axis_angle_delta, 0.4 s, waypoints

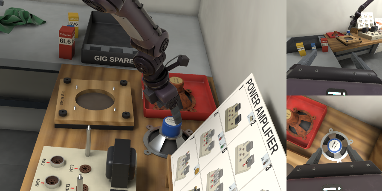R 465 -475 118, 41 -12 -90, -28 -96 0, 80. L 408 349 163, 38 -91 -15, -93 -37 -8, 110. Base. Camera -425 -1094 840, 66 53 -53, 67 -73 10

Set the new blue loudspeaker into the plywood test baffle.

right position: 1.8 -0.6 -5.3; rotation: -0.28 -0.22 -0.93 1.5
left position: 0.0 0.0 0.0; rotation: 0.07 -1.00 0.06 0.1
